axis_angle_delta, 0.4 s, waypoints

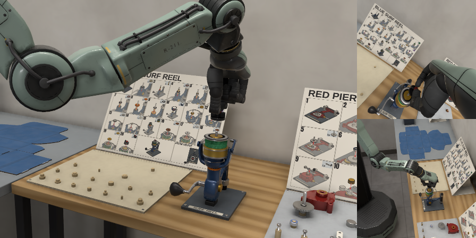R 703 157 229, -3 2 -100, 65 76 0, 0, tips 22 42 129, 25 68 131, 8 53 78, -13 51 69. Base. Camera 360 -660 440, 28 93 -25, 96 -28 5

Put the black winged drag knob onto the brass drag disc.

position: 0.0 0.0 -1.2; gripper: 0.0; thumb: 0.1 0.4 -0.2; index: 0.1 -0.4 -0.2; middle: 0.0 0.0 0.0; ring: 0.0 0.0 0.0
base: 0.0 0.0 0.0
